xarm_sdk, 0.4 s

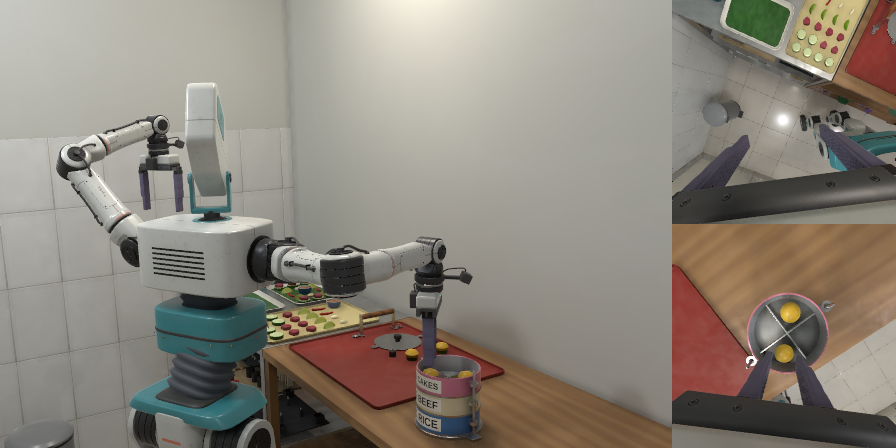R 165 -559 987, 0 0 -100, -97 -26 0, 42. L 299 395 1285, 0 0 -100, 0 -100 0, 128. Base. Camera -1226 -1109 1568, 86 49 -17, 49 -87 -3
right.set_servo_cartesian([165.4, -559.3, 986.8, 179.9, 0.1, -75.1])
right.set_gripper_position(281)
left.set_servo_cartesian([298.6, 395.3, 1285.3, 180.0, -0.1, 0.0])
left.set_gripper_position(850)
base.move(0.0, 0.0, 0.0)

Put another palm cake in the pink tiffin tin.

right.set_servo_cartesian([213.3, -534.3, 1033.4, 179.5, 1.2, -67.1])
